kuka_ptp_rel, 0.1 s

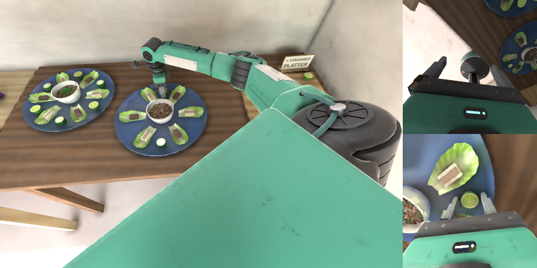R joints 59 34 -63 66 63 -87 -34, 710 -312 21, 0 0 -100, 87 -49 0, 53. L joints 104 40 -89 95 101 -99 55, 609 203 350, 0 0 -100, 0 -100 0, 110. Torso joints 685. Head -40 58. Camera 109 -45 642, 40 -34 -85, -64 -77 0

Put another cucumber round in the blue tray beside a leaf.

R: PTP_REL {A1 0.48, A2 0.37, A3 0.26, A4 0.86, A5 0.25, A6 -0.94, A7 0.33}
